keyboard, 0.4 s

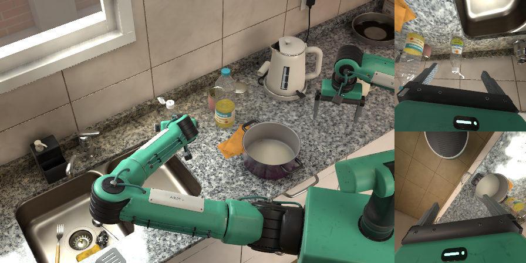R 393 1116 1118, 0 100 0, -98 0 21, 110. L -110 1267 1235, -20 65 73, -98 -9 -19, 110. Camera 2372, -2 72 69, 100 2 0

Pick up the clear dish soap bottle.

L> a10 f54 w46 i9 e2 l3
